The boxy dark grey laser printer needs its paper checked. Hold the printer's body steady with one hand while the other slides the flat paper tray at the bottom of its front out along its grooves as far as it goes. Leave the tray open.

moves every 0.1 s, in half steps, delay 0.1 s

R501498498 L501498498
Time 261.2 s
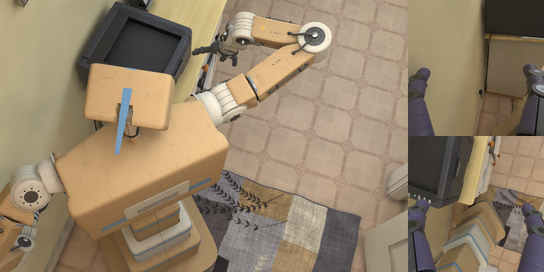C566 R534845473480594529596525488126t500426646i500574647e596764435 L385894378504533594600503495126t500575646i500426647e373822285

R493496508495520511500 L519496514499504502500
R479494523488554530500 L549494542496510502500
R469492532486576543500 L569492560495514504500
R467492536485584547500 L577490566494516506500
R465492535484584549500 L577490566494518506500
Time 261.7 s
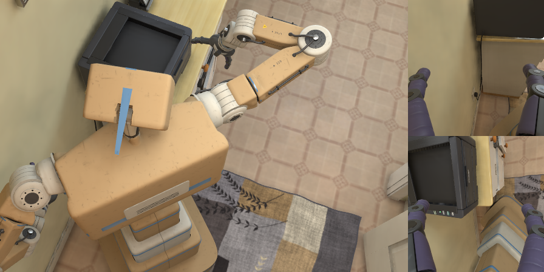C566 R529844479470590532571544445126t500426646i500574647e598770436 L398894389510535593599506487126t500575646i500426647e375828288

R466490533484584549500 L575490565495518504500
R466490533483584548500 L575490565495518504500
R467492531484584546500 L576492563493518503500
R470496526480578549500 L575490562493518503500
R476498520477570554500 L569490560495516504500
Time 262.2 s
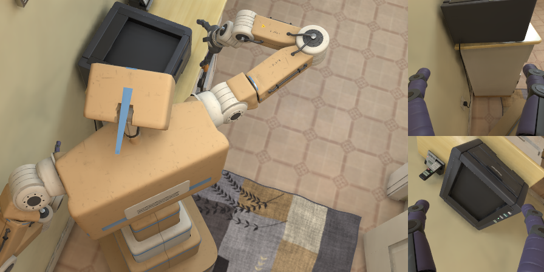C566 R520843488462581545494546411126t500426646i500574647e596772438 L418892406523540589596508472126t500575646i500426647e380840298

R480500518471566560500e522632487 L571486560494518506500
R482502517470566561500e509658482 L574480559494520506500e512540566
R485506517467566562500e498636476 L573472561495520504500e509536573
R486506515467568562500e493600473 L572468563495522504500
R484506514469570563500e493582470 L571466560495524504500
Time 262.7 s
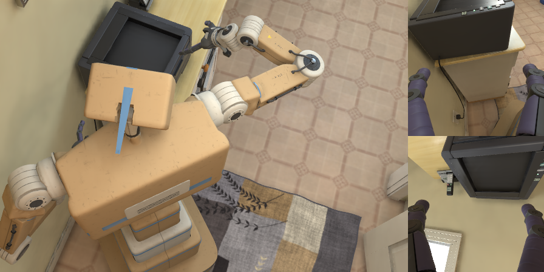C566 R516844493449570550430500428126t500426646i500574647e598803434 L437887422535545582589511456126t500575646i500426647e384850314

R483504513469570563500e490574470 L573464561495524504500
R488506509466564564500 L571464560495522504500
R494510506459556567500 L571464560495522504500
R501516503456552572500 L571458557497524505500
R504518500455548573500 L567450555498526503500
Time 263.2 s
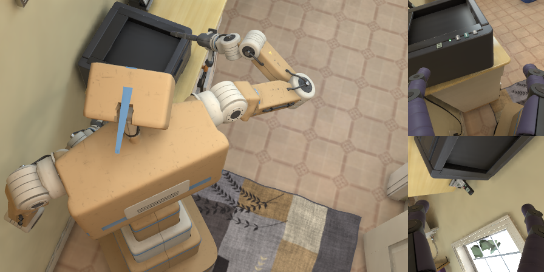C566 R513847497442557559423438484126t500426646i500574647e595822423 L456878438548550572578513439126t500575646i500426647e389854340

R504518498457546575500 L560442551498526503500
R501516498457546575500 L557436549496528502500
R502518497456546572500 L556432546496528502500
R505518496455548573500 L560428548496530502500
R509522494453544574500 L556426546498530503500
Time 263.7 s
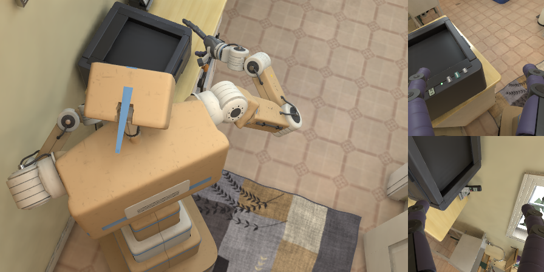C566 R514852497436541565481409538126t500426646i500574647e586838406 L472863451562552558561514422126t500575646i500426647e395847370

R513526489452534576500 L552420541499530502500
R518528485448526578500 L545414534499528502500
R520530482448522578500 L536408526500528500500e517412588
R521530480448522578500 L530404520500528500500
R521530480449522579500 L526402518500528500500e511398570
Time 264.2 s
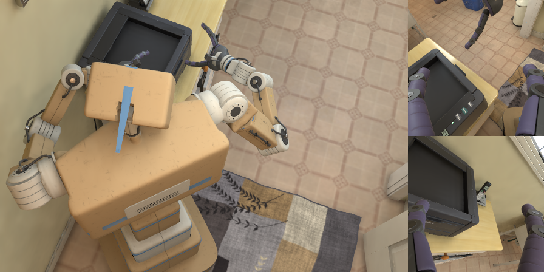C566 R519859494430525567549448570126t500426646i500574647e578846393 L483842460574553541540515409126t500575646i500426647e400827393

R521532480448522581500 L527400517500528500500e507380565
R520532482447522580500 L528400519501528498500e510368557
R517524484458518566500 L521418515501522498500
R508512491478510536500 L510454506501512498500
L501484498
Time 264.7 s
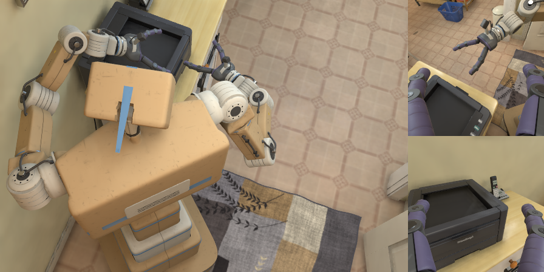C566 R524866491431509572572513568126t500426646i500574647e569850385 L490821464581553525521515403126t500575646i500426647e403801405

L498496496
R499496497
hold
hold
R500494496 L499496495
R499494495
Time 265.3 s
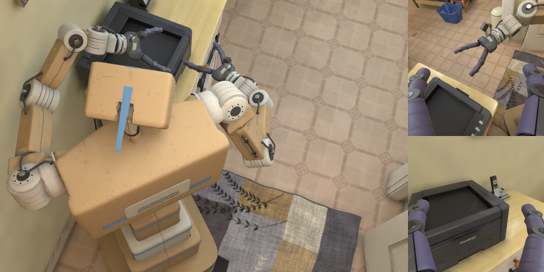C566 R524866491431510572572513568126t500426646i500574647e569850385 L490821464581553525521515403126t500575646i500426647e403801405

hold
L499498495
R499496497
hold
R499500497 L498502496
R499508497e500514504 L498510496e503506502
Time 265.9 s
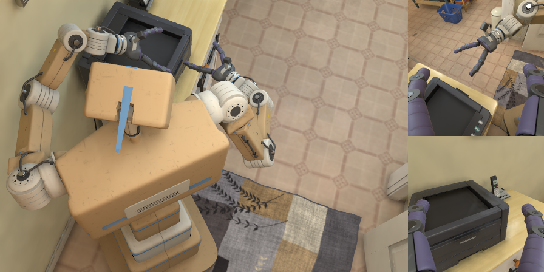C566 R524866491431510572572513568126t500426646i500574647e569850385 L489821463581553525521515403126t500575646i500426647e403802405

R499518497e501524503 L499520497e503518502
R499530497e501536503 L500528496e505528503
R499538497e502540504 L500536496e503538502
R499546497e501544503 L498546496e502546501
R499552497e500544504 L498552496e503548499
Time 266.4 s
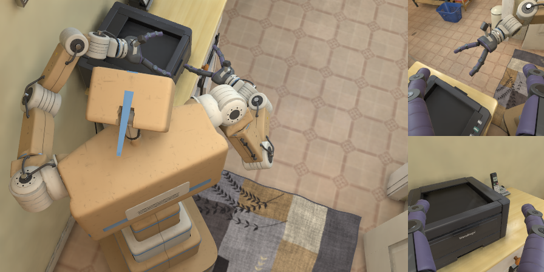C566 R524874491431510572572513568126t500426646i500574647e569858385 L490829463581553525521515403126t500575646i500426647e403810405

R499546497e500542504 L498548496e502544501
R498538496e501542503 L500540496e503538502
R499536497e503542502 L499536497e501536503
R499540497498500499500e502544504 L500540496e498536503
R499542497e501544503 L498544496e496538502
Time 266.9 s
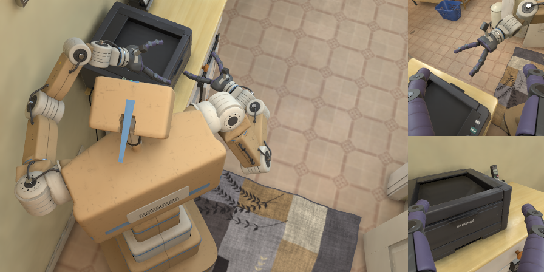C566 R524886491431510572572513568126t500426646i500574647e569869385 L489841464581553525521515403126t500575646i500426647e403821405

R499538497500500500500e501542503 L498540496e498536503
R499538497e501542503 L498538496e498534503
R499540497e501542503 L500540496e501538503
R499538497e501542503 L500538496e502538504
R499536497e501542503 L499536497e502538504
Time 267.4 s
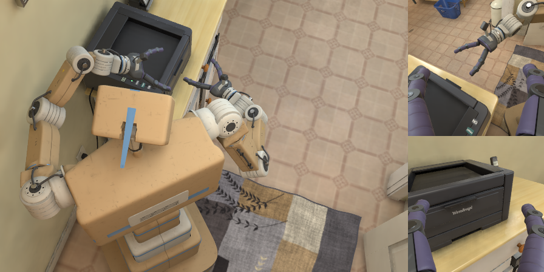C566 R524897490431510572572513568126t500426646i500574647e569880385 L490852463581553525521515403126t500575646i500426647e401832405

R499538497e501542503 L498540496e501540503
R499538497e501542503 L498540496e502540504
R499540497e501542503 L498540496e502542504
R498536499e501542503 L499536497e502540504
R498540499e501542503 L499542497e502542504
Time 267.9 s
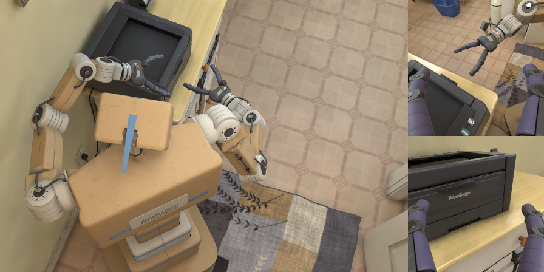C566 R524908490431510572572513568126t500426646i500574647e569890385 L489863463581553525521515403126t500575646i500426647e401843406

R499538497e501542503 L499540497e502540504
R499538497e501542503 L498538496e502542504
R499538497e502542501 L499538495e502542504
R499538497e501542503 L500538496e502540504
R499538497e501542503 L499538497e501540505
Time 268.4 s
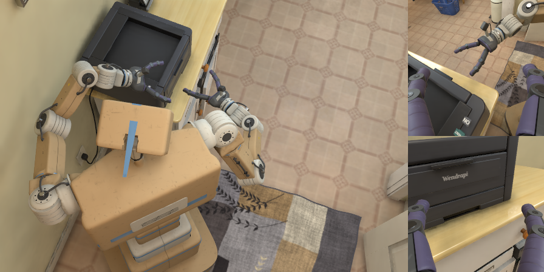C566 R524918491431510572572513568126t500426646i500574647e569901385 L489874463581553525521515403126t500575646i500426647e401854406

R499534497e502542501 L499534497e501538505
R498526499e503540502 L498526496e501534505
R499514497e503526502 L498514496e501520505
R499504497 L500506496e502508504
Le503500502
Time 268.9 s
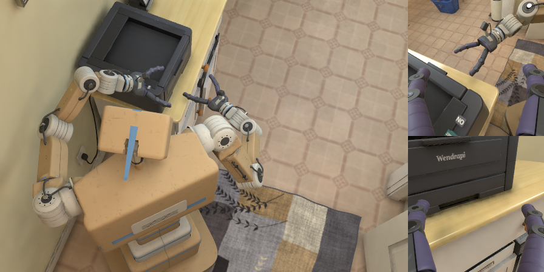C566 R524926491431510572572513568126t500426646i500574647e570908385 L489881464581553525521515403126t500575646i500426647e400862407

hold
hold
R496520518500512504500 L511530502502502501500
R494542536500524512500 L521560504
R491554546499530513500 L517560503500502500500
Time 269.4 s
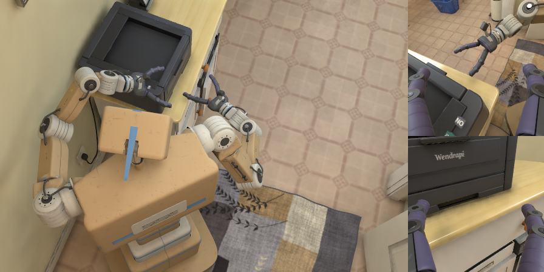C566 R523928493434509575575515564126t500426646i500574647e565911386 L491885464581553525520515403126t500575646i500426647e402864407

R490552543500528512500 L507542500
R487538537499522509500 L499530497
R483526527499514506500 L499526497
R482512522499508502500 L499516497
R483504516
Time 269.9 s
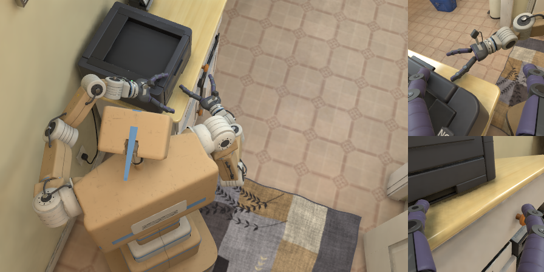C566 R521939503449504586584522549126t500426646i500574647e553916391 L493895465582553524519515403126t500575646i500426646e404869406

R482500515 L499502497499500502500
R481498512
R486490508505500503500
R493484503510500506500 L498502496i500502501
R497484501510500506500
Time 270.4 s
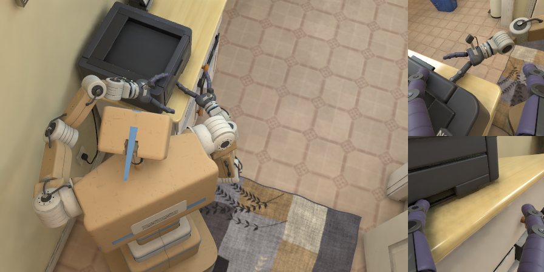C566 R517939507449502586584522549126t500426646i500574647e551917394 L493895464581553525519516403126t500575646i500425646e403869406

hold
Rt500498499
Li500502501
R497486501t500497499
R497482501504502509500
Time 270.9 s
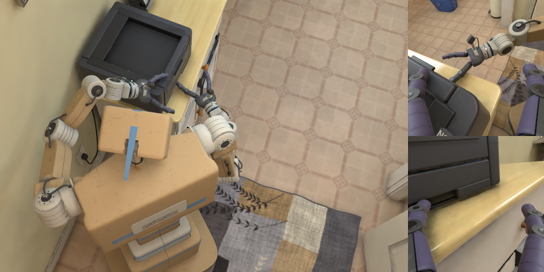C566 R517938507449498586584519551126t500427647i500574647e551917394 L493895464581553525519517403126t500574646i500425646e403869406

R499476502509502512500
R502476501508502514500t500496499 Li500503501
R505476499t500495498
R509476496t500495498
R512478496
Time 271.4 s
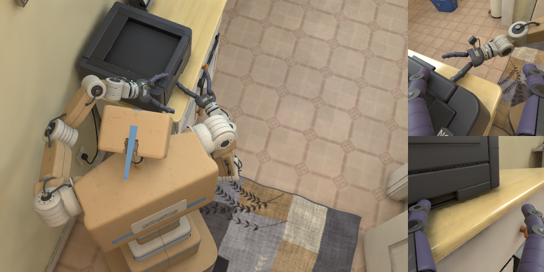C566 R517938507449494586585516551126t500427647i500574647e551917394 L493895465581553525519517403126t500574646i500426647e403869406

R516478493t500495498
R517480492t500495498
R524482487497498517500
R533486485t500495497
R545488480t500494497
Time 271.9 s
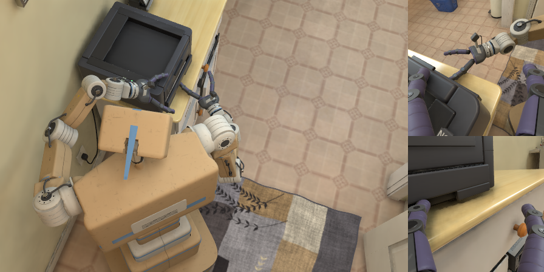C566 R522938505450493586585515551126t500427647i500574647e554916392 L493895465581553525519517403126t500574646i500426646e403869406

R554490477
R562490472
R568490469t500494498
R572490466
R575490466495498511500
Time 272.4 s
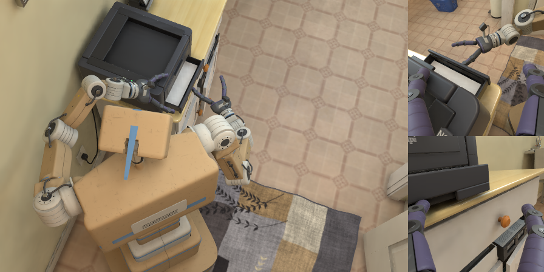C566 R538938499450492586585517551126t500426646i500574647e563912389 L493895465581553525519517403126t500574646i500426646e403869406

R575490466494498510500t500493497
R575490466
R575490466 Li500503502
R575490466
R575490466495498509500 Li500504502
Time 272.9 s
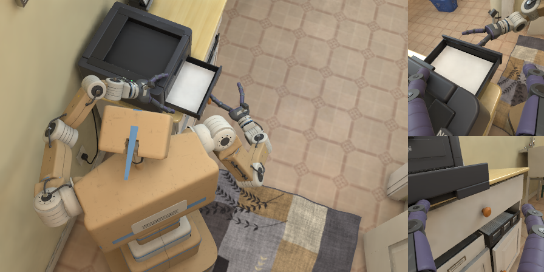C566 R557938491450494586584518550126t500427647i500574647e573907386 L493895464581553525519517403126t500574646i500425647e403869405

R575490466t500492496
R575492466
R575492466498500508500
R572492466496500507500
R564492468t500492497 Li500504501
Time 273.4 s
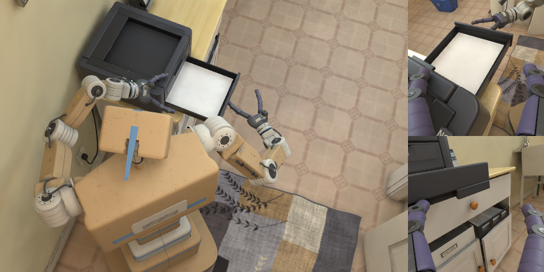C566 R576938483450495587585519550126t500426646i500574647e583899388 L493895465581553525519517403126t500574646i500426647e403869405

R548490475
R532490482
R523490486
R517490487
R511490490t500494497
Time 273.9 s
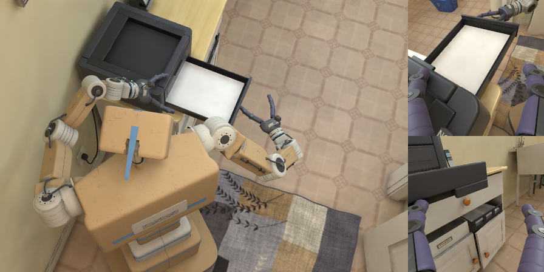C566 R587938479450495587585519550126t500423645i500574647e588895390 L493895465581553525519517403126t500574646i500426646e403869406

R503498495497498505500t500501500
Rt500506502
R498500499t500506503
R500498496t500504502 L499498497
R518492483t500502501 L499478497
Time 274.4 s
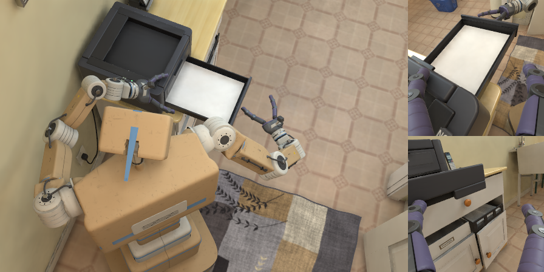C566 R588938478450495586584522550126t500424645i500574647e589895392 L493895464581553525519517403126t500574646i500426646e403869406

R535488470 L498456496
R544486462 L492436493i500502501
R546486460 L482426491i500498499
R544484462 L471422490i500497499
R542484465 L468424487e475452506
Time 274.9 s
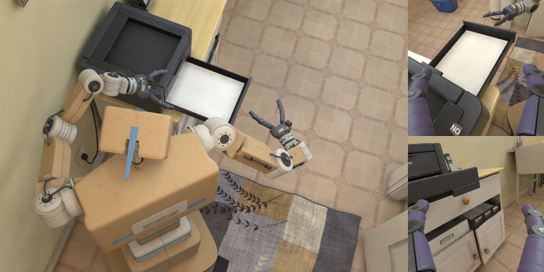C566 R597936470450495586584522550126t500426646i500574647e594890393 L490882464581553525519516403126t500574646i500428647e401861408

R526490476 L478448489e482464503
L490476494e492480502
R499496497
hold
hold
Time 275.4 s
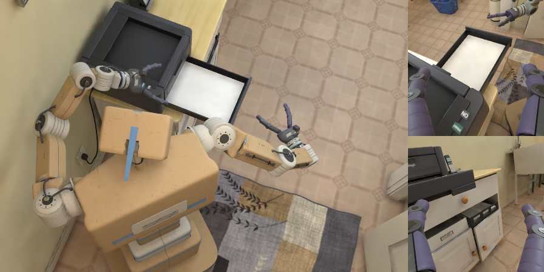C566 R602934467450495586584522550126t500426646i500574647e595888394 L487874463581553524519515403126t500575646i500426647e398857408

hold
hold
hold
hold
R498496499
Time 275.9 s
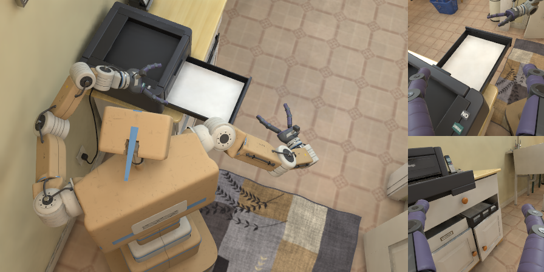C566 R602934467450495586584522550126t500426646i500574647e595888394 L487874463581553524519515403126t500575646i500426647e398857408

hold
hold
